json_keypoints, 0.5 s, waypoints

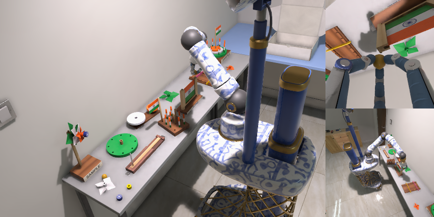R 473 -362 193, 25 -12 -96, 83 54 14, 18, tips 0 -17 145, 14 9 146, -15 8 146. Base. Camera -331 1031 1106, 50 -64 -59, -83 -55 -11
{"arm": {"points": [443.3, -346.9, 308.1, 457.0, -372.1, 190.0, 488.5, -351.7, 195.4], "thumb": [0.0, -17.4, 145.4], "index": [13.7, 8.9, 145.6], "middle": [-14.9, 8.3, 145.9]}, "base": [0.0, 0.0, 0.000]}

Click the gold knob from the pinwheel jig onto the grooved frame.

{"arm": {"points": [440.6, -341.8, 301.1, 453.8, -367.8, 183.2, 485.5, -347.4, 188.4], "thumb": [0.0, 8.6, 129.4], "index": [-18.9, -8.6, 118.7], "middle": [18.4, -11.8, 117.4]}}
